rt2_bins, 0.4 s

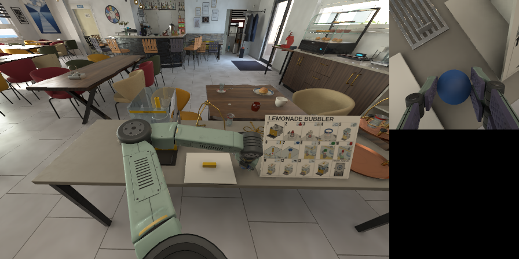R 585 -319 59, 33 -31 -89, -69 -72 0, 44. Base. Camera 241 -14 579, 77 -13 -62, -16 -99 0

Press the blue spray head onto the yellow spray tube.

0 157 172 183 128 128 149 180 128 128 128
